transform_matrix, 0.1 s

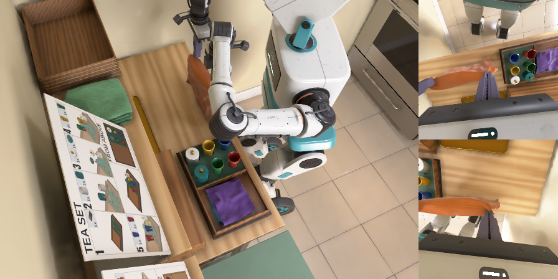R 396 -179 239, 5 1 -100, 28 -96 0, 2. L 342 9 258, 5 2 -100, -28 96 0, 2. Base. Camera 437 776 1230, -6 -49 -87, -100 7 3
right matrix: 0.958 0.283 0.051 0.396 0.282 -0.959 0.014 -0.179 0.053 0.001 -0.999 0.239; gripper: 0.002
left matrix: -0.960 -0.275 0.048 0.342 -0.275 0.961 0.015 0.009 -0.051 0.001 -0.999 0.258; gripper: 0.002
base: 0.000 0.000 0.000

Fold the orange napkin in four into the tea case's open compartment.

right matrix: 0.959 0.279 0.056 0.410 0.278 -0.960 0.017 -0.175 0.059 0.000 -0.998 0.235; gripper: 0.000
left matrix: -0.959 -0.278 0.055 0.355 -0.278 0.961 0.020 0.012 -0.059 0.004 -0.998 0.254; gripper: 0.001
